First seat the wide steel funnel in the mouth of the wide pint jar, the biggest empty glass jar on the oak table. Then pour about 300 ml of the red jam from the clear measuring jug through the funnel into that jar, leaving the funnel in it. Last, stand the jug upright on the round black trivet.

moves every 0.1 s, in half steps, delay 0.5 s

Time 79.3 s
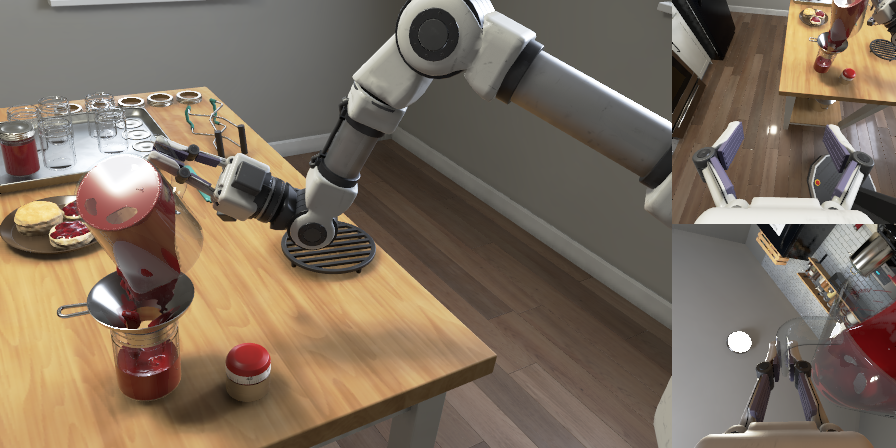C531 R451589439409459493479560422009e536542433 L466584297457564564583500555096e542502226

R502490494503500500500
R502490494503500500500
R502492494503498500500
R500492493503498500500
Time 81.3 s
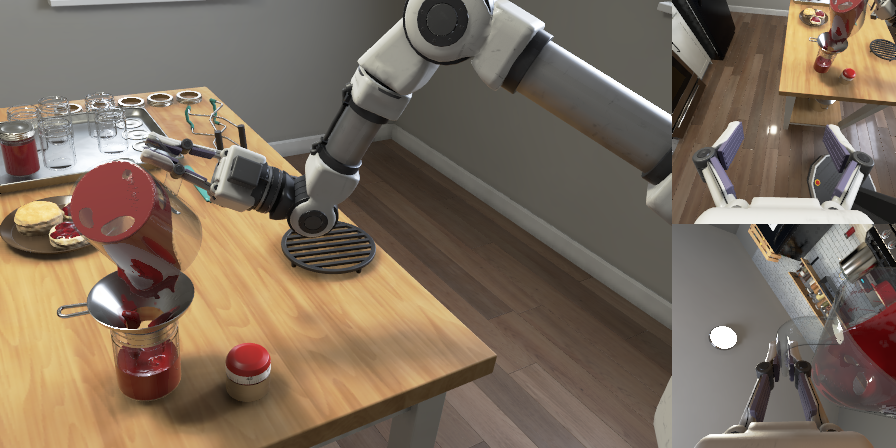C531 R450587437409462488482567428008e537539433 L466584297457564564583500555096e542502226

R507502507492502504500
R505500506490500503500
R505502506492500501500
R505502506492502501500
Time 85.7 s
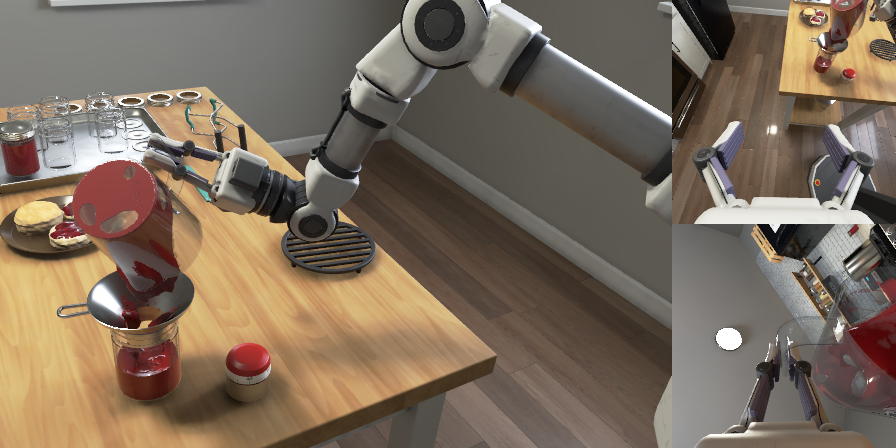C531 R451588437409461489481566427008e537539433 L466584297457564564583500555096e542502226

R501494496500500500500
R502494497500500500500
hold
R503498502
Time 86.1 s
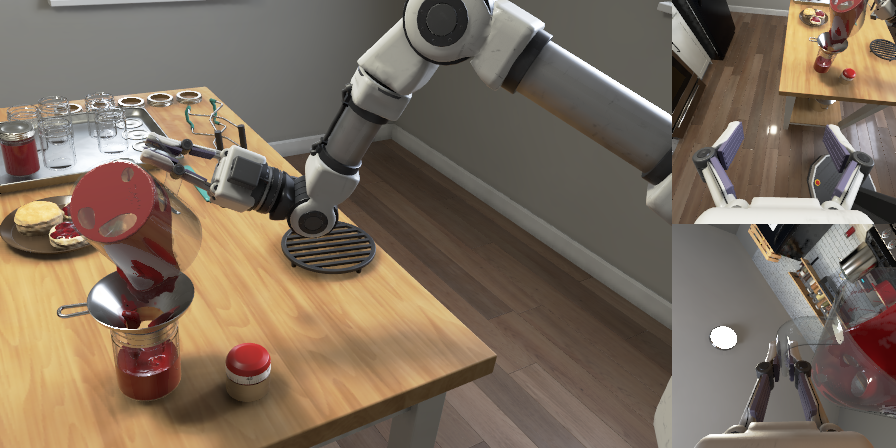C531 R450587436408463486482569430008e538538433 L466584297457564564583500555096e542502226

R505500504496500502500
R505500506493500503500
R505498506
R505498506493502503500
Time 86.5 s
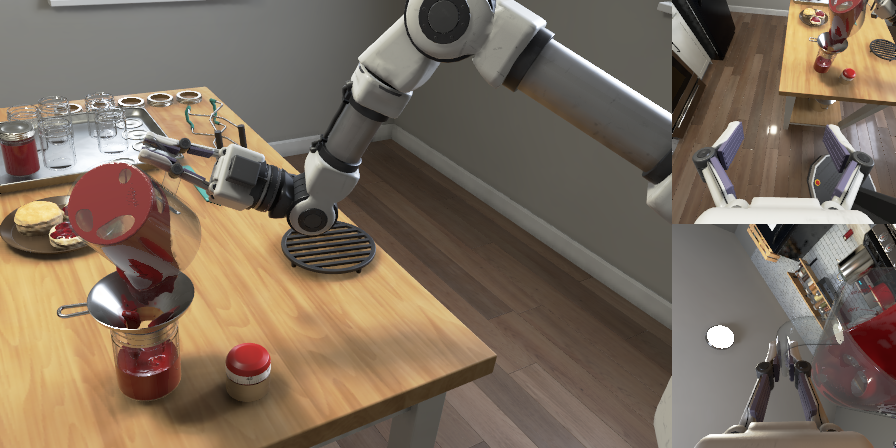C531 R450586435408463486483570431008e538537432 L466584297457564564583500555096e542502226

R505500506493502503500
R504502505492500501500
R504502505492500501500
R505500506
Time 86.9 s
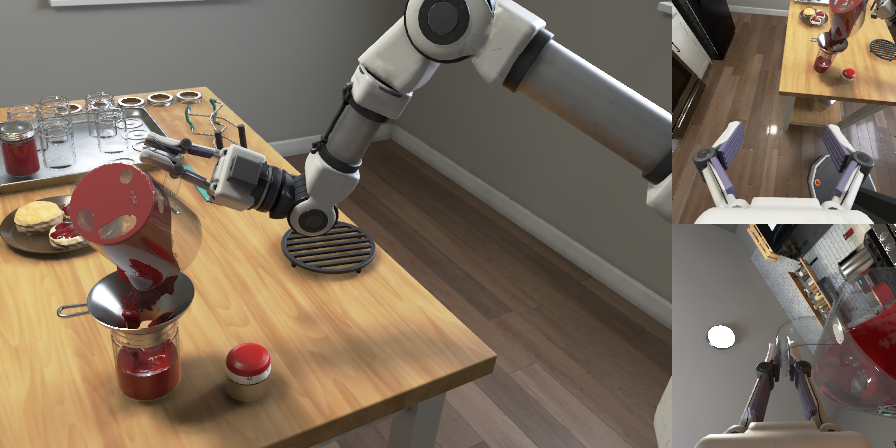C531 R450587436408463486482569429008e538538433 L466584297457564564583500555096e542502226

R505500506493502503500
R507502507490500503500
R505502506490500503500
R505502506493502503500
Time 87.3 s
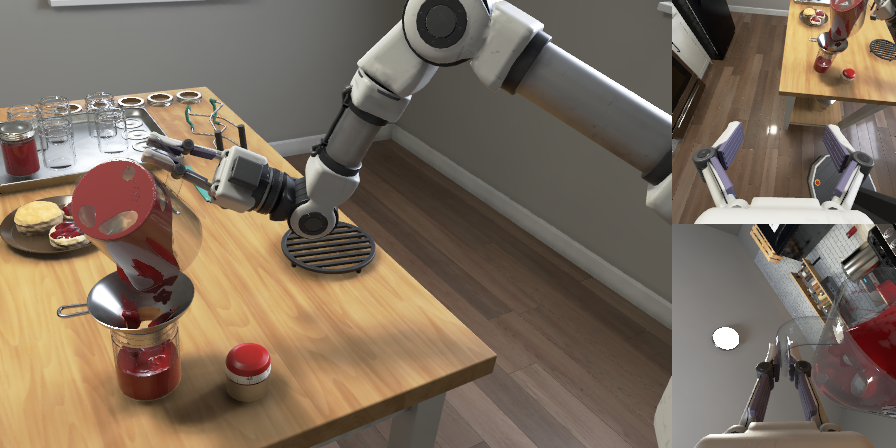C531 R450587437409461488482566427008e537539433 L466584297457564564583500555096e542502226

R505502506493502503500
R505502506492500501500
R505500506492500501500
R505500506493502503500
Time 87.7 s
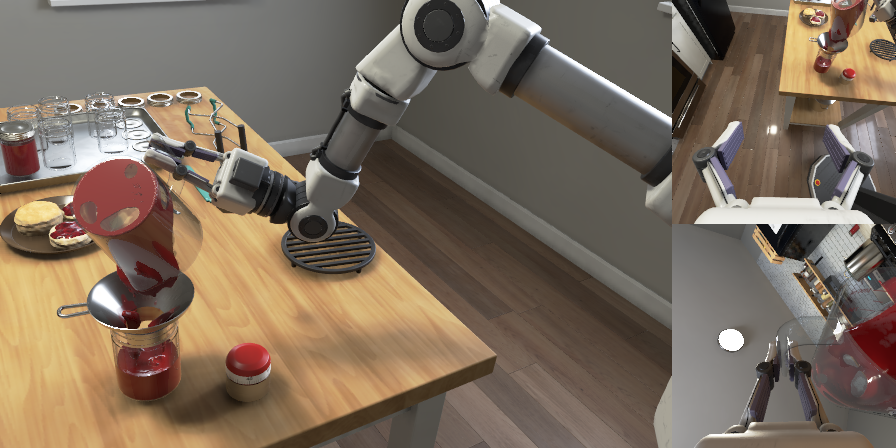C531 R451589439409460490481562424008e537541434 L466584297457564564583500555096e542502226

R505502506493502503500
R505502506493500503500
R506500505493500503500
R505500504493500503500
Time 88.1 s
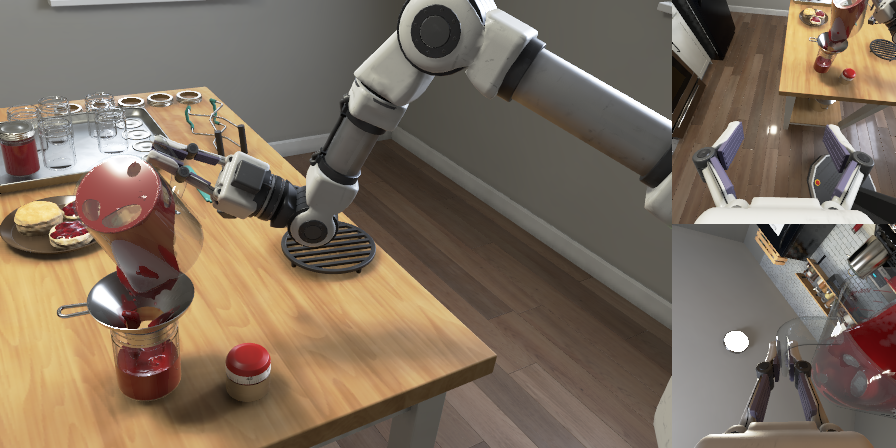C531 R451589440409459492480560422008e536542434 L466584297457564564583500555096e542502226

R505498504493500503500
R505498504
hold
hold
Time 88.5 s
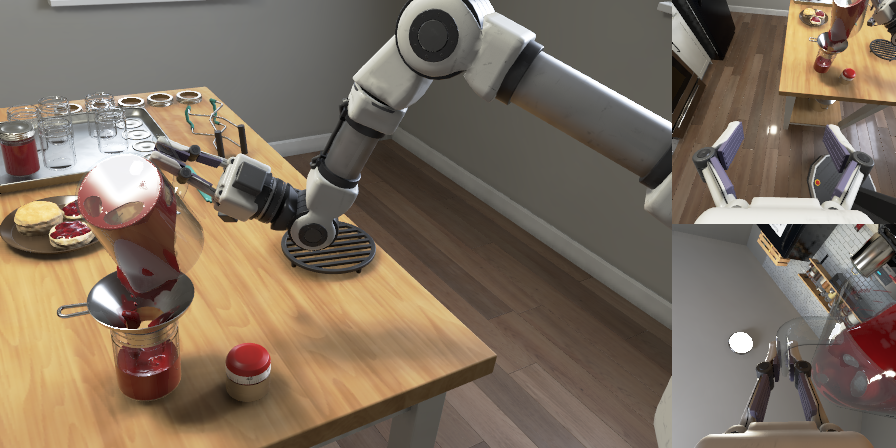C531 R452591441410458494479557421008e536543434 L466584297457564564583500555096e542502226

hold
hold
hold
hold
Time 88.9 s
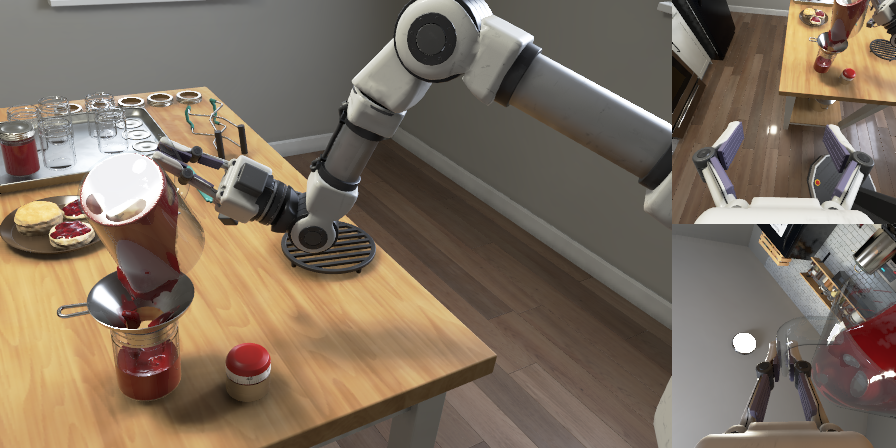C531 R452591442410457495478555419008e536544434 L466584297457564564583500555096e542502226

hold
hold
hold
hold
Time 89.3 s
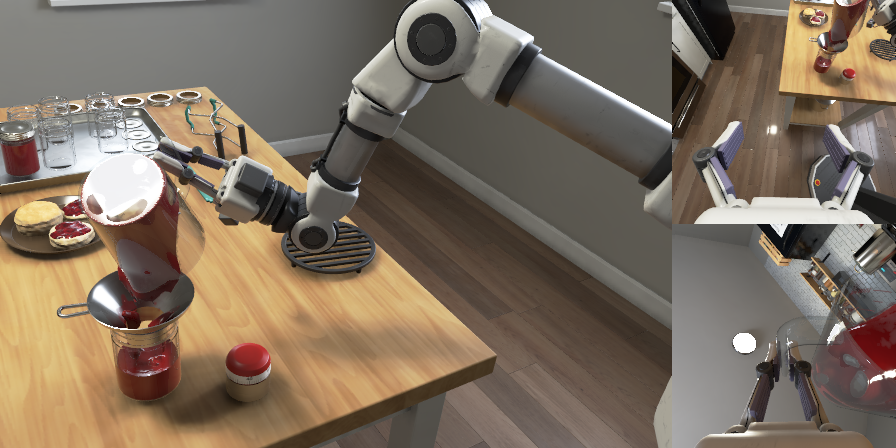C531 R452591442410457495478555419008e536544434 L466584297457564564583500555096e542502226

hold
hold
hold
R501496498
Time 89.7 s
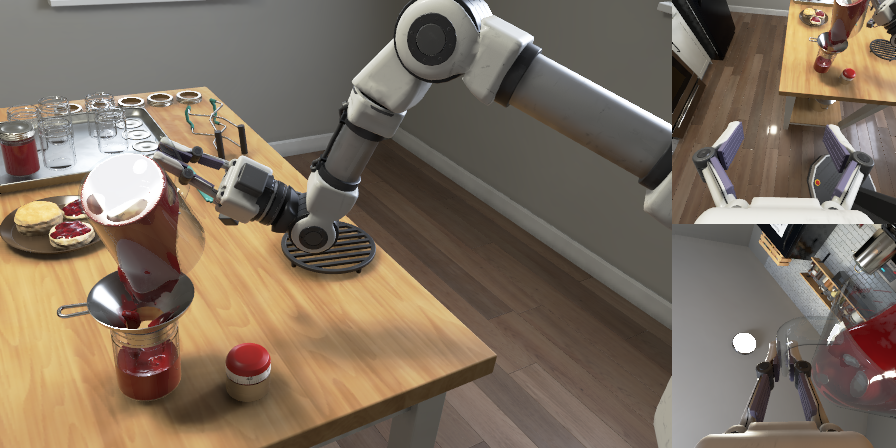C531 R452591442410457495478555419008e536544434 L466584297457564564583500555096e542502226

R501494498500500500500
R500492497503500500500
R501490498503500500500
R501490496503500500500
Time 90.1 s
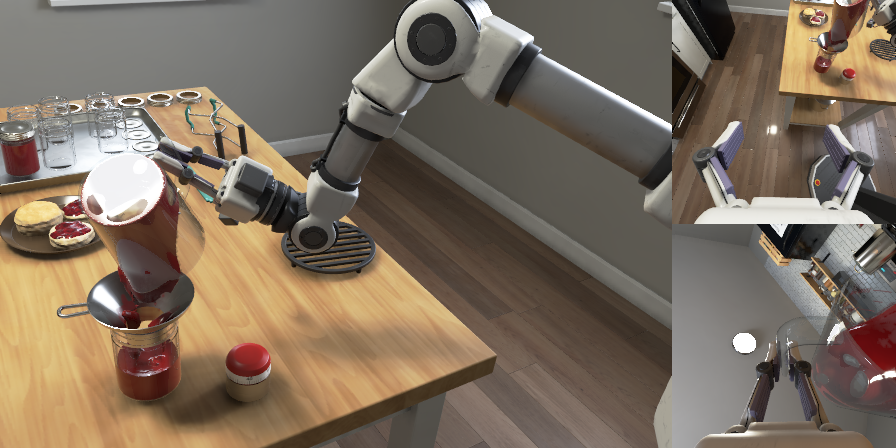C531 R452591442410457495478555419008e536544434 L466584297457564564583500555096e542502226

R501490496503500500500
R499490494503498500500
R499490494506498499500
R501490496506498499500
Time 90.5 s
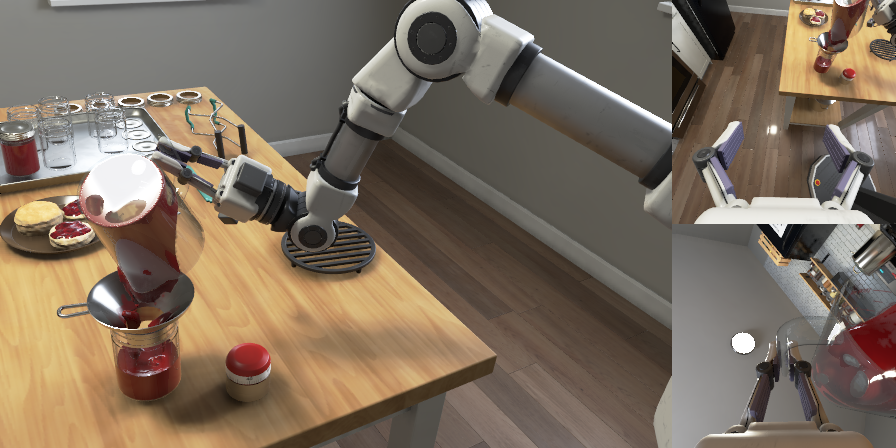C531 R452591441410458494478557421008e536543434 L466584297457564564583500555096e542502226

R501490496506500499500
R500490493506500499500
R499490492506500499500
R500490493506498499500
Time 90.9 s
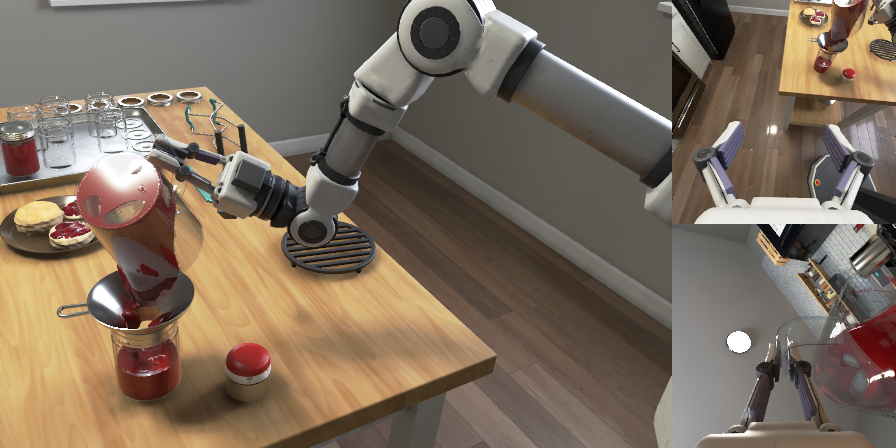C531 R451589440409459492480560423008e537542434 L466584297457564564583500555096e542502226

R500490493506498499500
R500490493506498499500
R499490492507500497500
R499490492507500497500
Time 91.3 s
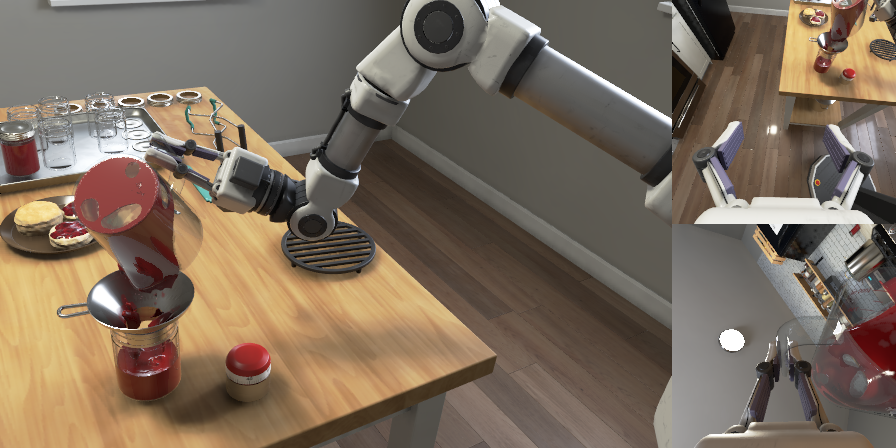C531 R450588439409461489481565426008e537540434 L466584297457564564583500555096e542502226

R500488490506500499500
R501490491506498499500
R500490493507498500500
R500492493507500500500
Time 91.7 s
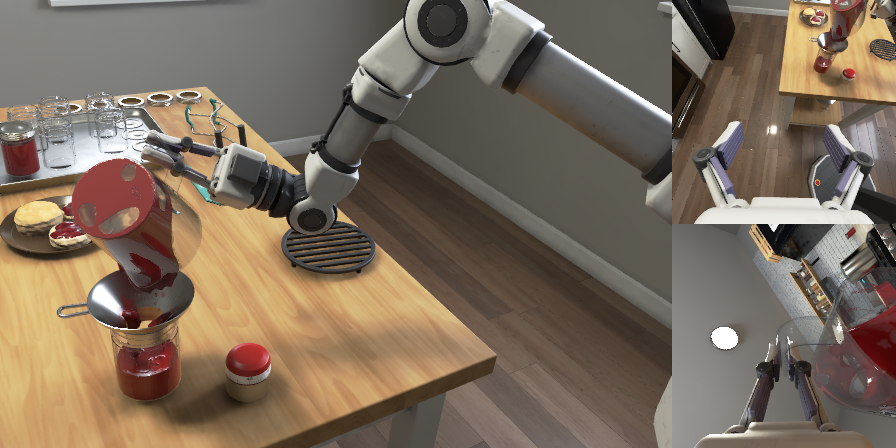C531 R450587437408463486482569430008e538538434 L466584297457564564583500555096e542502226

R500492493506500499500
R499492492504500498500
R499492492506500499500
R501492491506500499500
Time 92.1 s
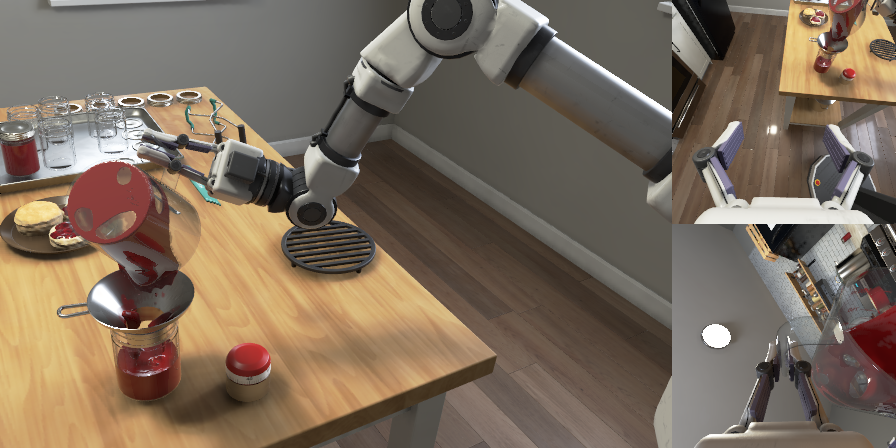C531 R449585435408465483484574435008e539536434 L466584297457564564583500555096e542502226

R501492491506500499500
R501492491503498500500
R500494493503498500500
R502494494503500500500
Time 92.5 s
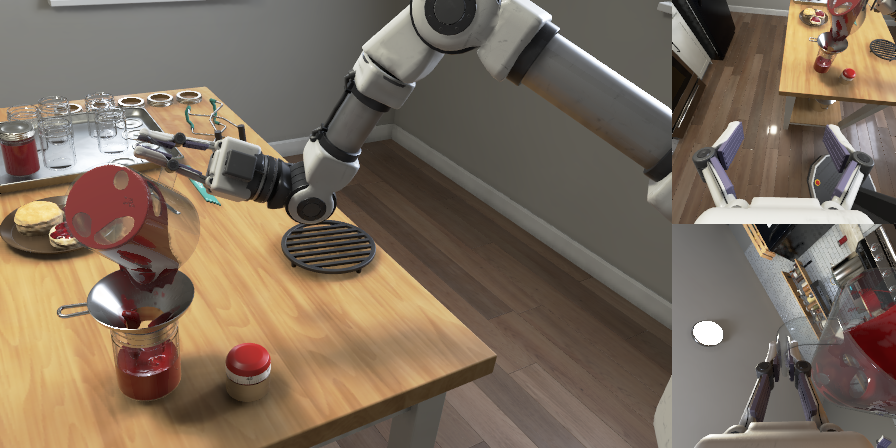C531 R448584434407467482485578439008e539535433 L466584297457564564583500555096e541502226

R502496494503500500500
R502496497
hold
hold
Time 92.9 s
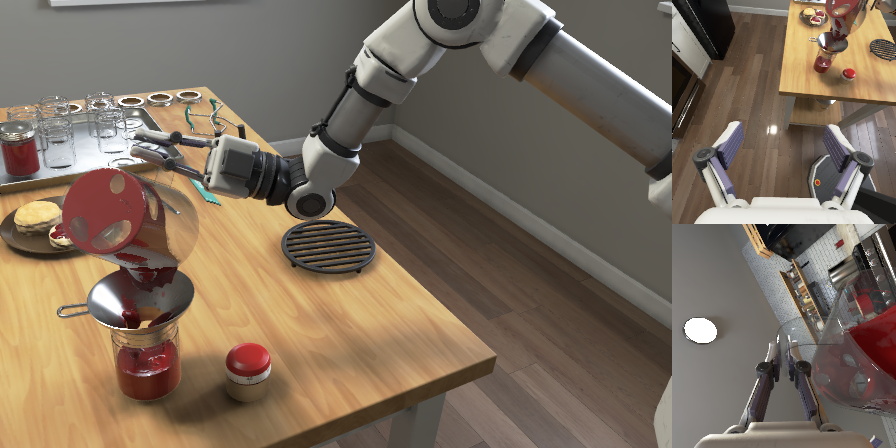C531 R448584432407469480486580442008e540533432 L466584297457564564583500555096e542502226

hold
hold
hold
hold
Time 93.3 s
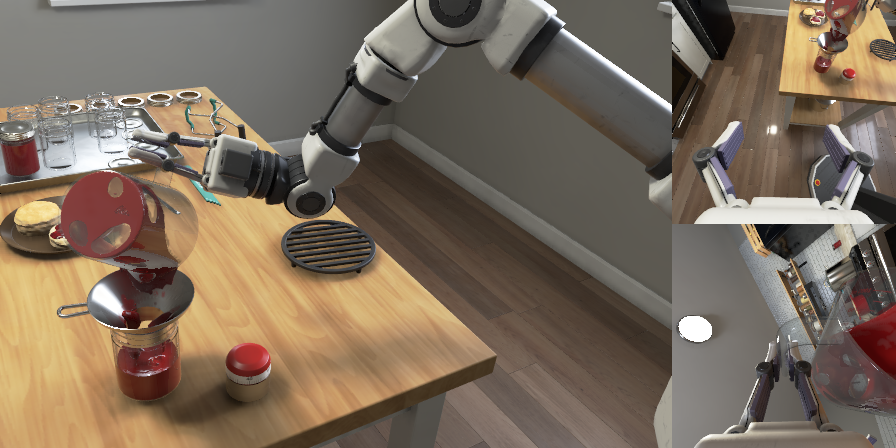C531 R447584431407470479487582444008e540533432 L466584297457564564583500555096e541502226

hold
hold
hold
hold
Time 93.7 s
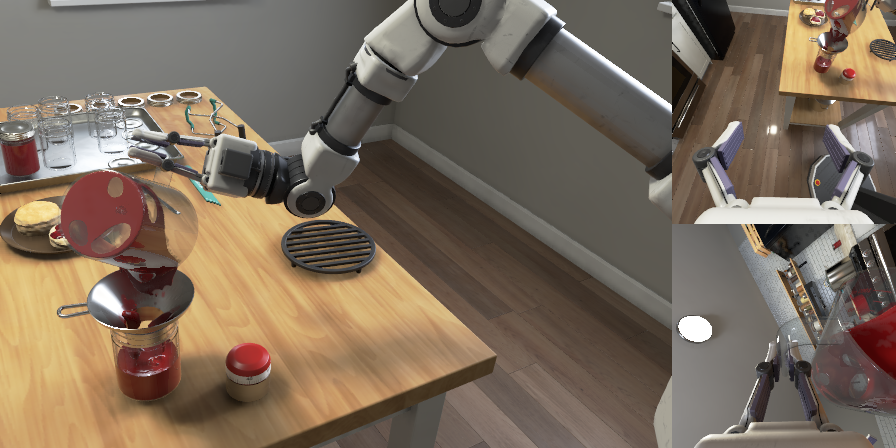C531 R447583432407470479487582444008e540533432 L466584297457564564583500555096e541502226

R505498504
R505498506494500501500
R506500509490502503500
R506500509490502503500
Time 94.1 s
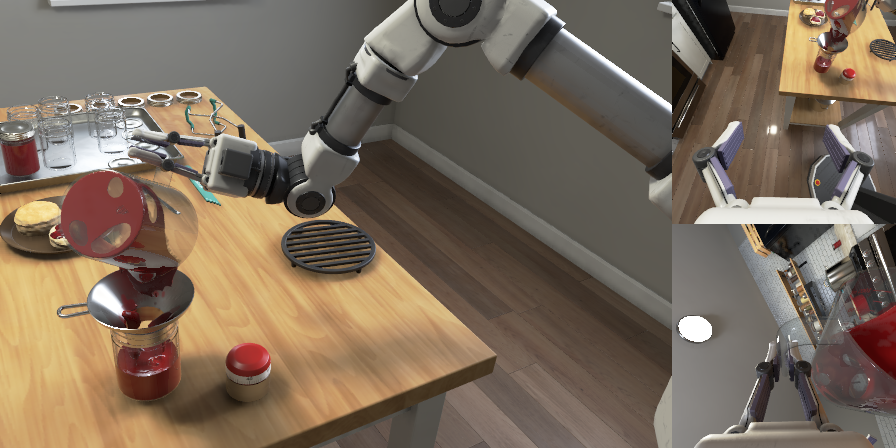C531 R448583432407470479487582444008e540533432 L466584297457564564583500555096e542502226

R507502510490500503500
R506500512489500505500
R505502514488500503500
R505502514489502502500
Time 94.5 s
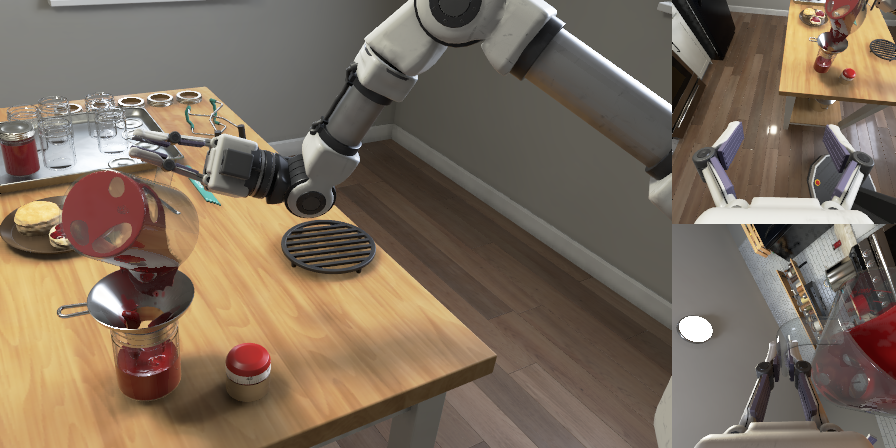C531 R448584433407469480486580442008e540534432 L466584297457564564583500555096e542502226

R508502513489502502500
R507502510490502503500
R507502507490500503500
R505492506493500503500
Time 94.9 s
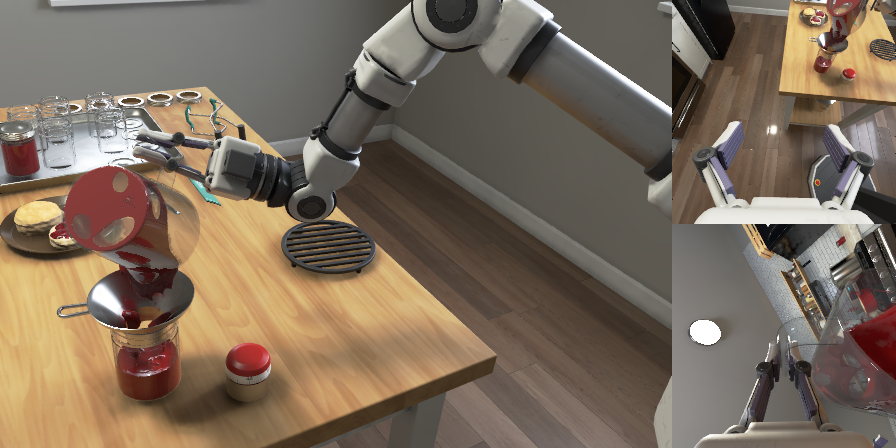C531 R448585434408467482485577437008e539536433 L466584297457564564583500555096e542502226

R504440505494500501500
R503402502
R504462498
R505542496498500503500
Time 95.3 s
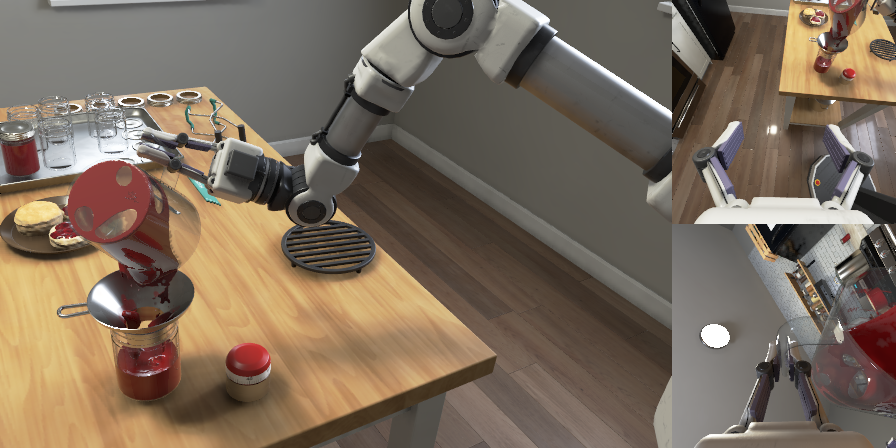C531 R449586437408465485483572433008e539537434 L466584297457564564583500555096e542502226

R500518500
R498452503
R503476502
R510544497
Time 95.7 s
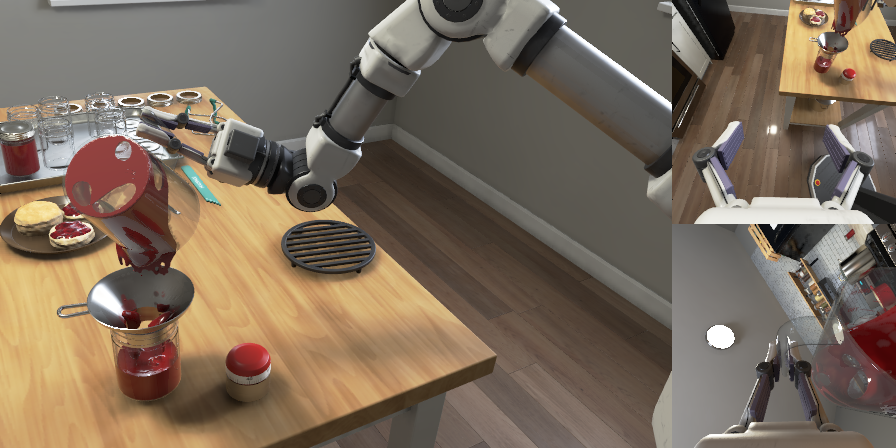C531 R449574438408464486483571431008e543529434 L466584297458564564583500555096e541502226

R507516497
R500448500
R502476501
R506554499
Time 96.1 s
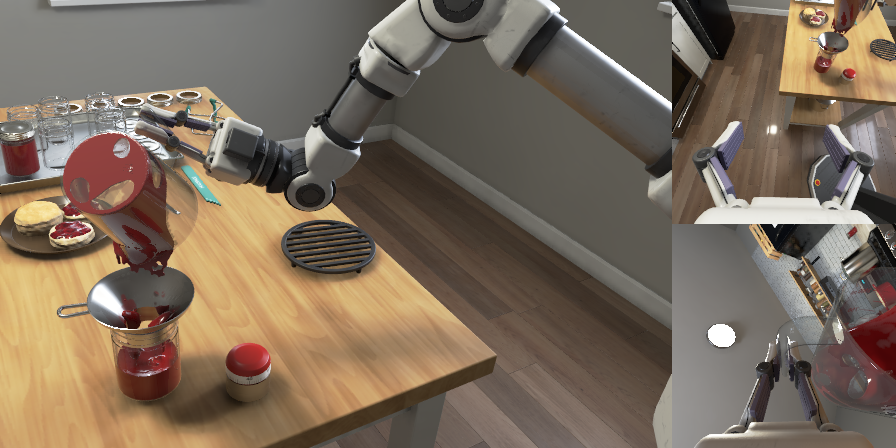C531 R448575438408463486483570431008e543530434 L465585297458564564583500555096e541502226

R504576501
R500542503
R502512501
hold
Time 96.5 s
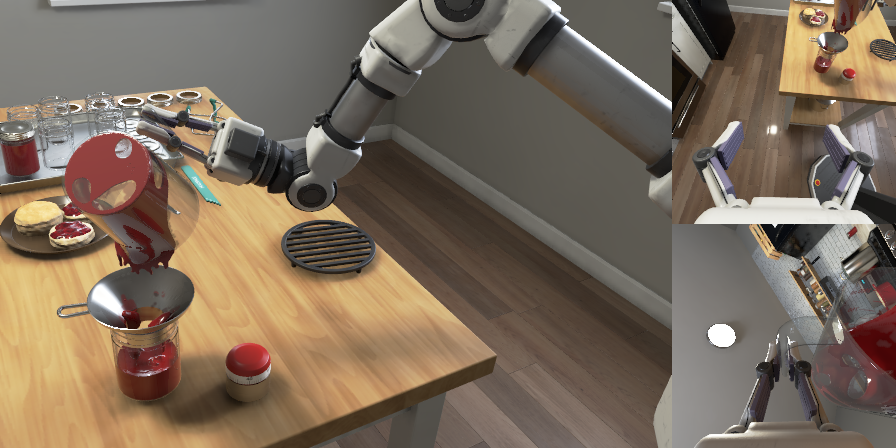C531 R449574438408463486482570431008e543530434 L465584297458564564583500555096e541502226

hold
hold
hold
hold
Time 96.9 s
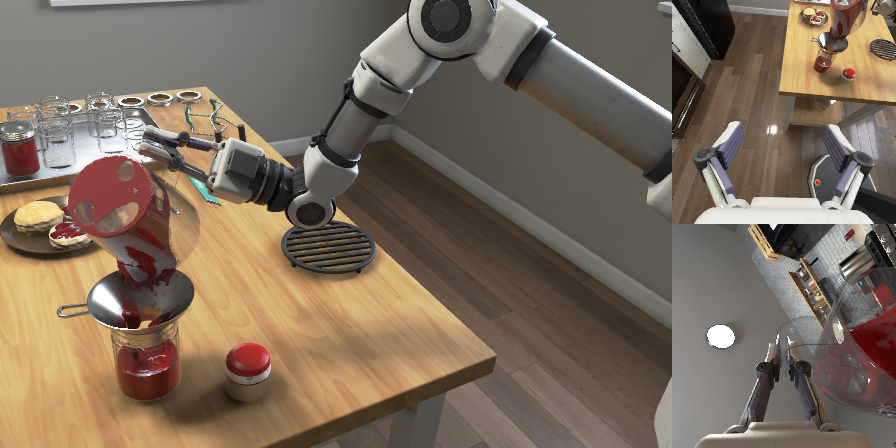C531 R449586438408463486483570431008e538538434 L465584297458564564583500555096e541502226

hold
R502496501
R503496500
hold
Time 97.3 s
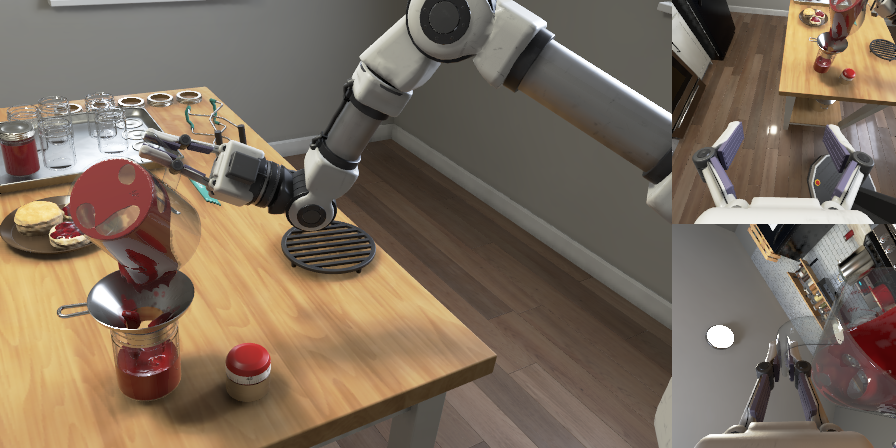C531 R449586437408463486483570431008e538538434 L466584297457564564583500555096e541502226

hold
hold
hold
hold
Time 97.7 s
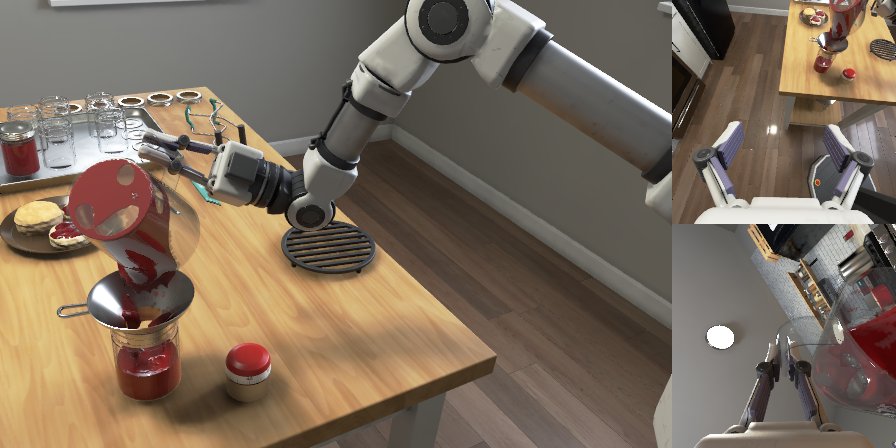C531 R449586438408463486483570431008e538538434 L466584297457564564583500555096e542502226

hold
hold
hold
hold
